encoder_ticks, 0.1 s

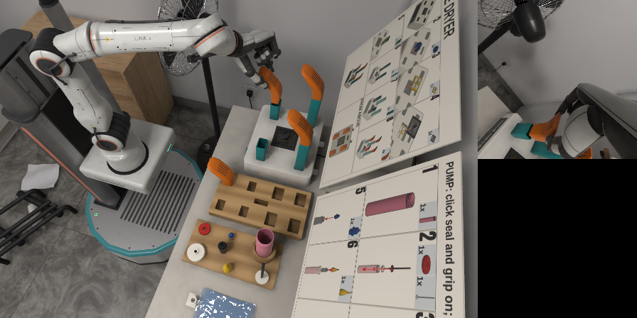R joints -15 -7 95 -128 -68 104, 564 239 235, 52 0 -86, 1 100 0, 27, tips 22 33 177, 22 100 178, 9 64 89, -14 60 80, -31 59 73. Torso joints 280. Base. Camera 731 -470 979, -19 46 -87, 95 30 -4
1875,1964,3132,594,1279,3234,27,22,33,177,22,100,178,9,64,89,-14,60,80,-31,59,73,280,0,0,2048

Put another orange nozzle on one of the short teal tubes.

1876,1963,3134,597,1280,3230,12,22,49,173,24,85,175,9,64,89,-14,60,79,-30,59,73,280,0,0,2048
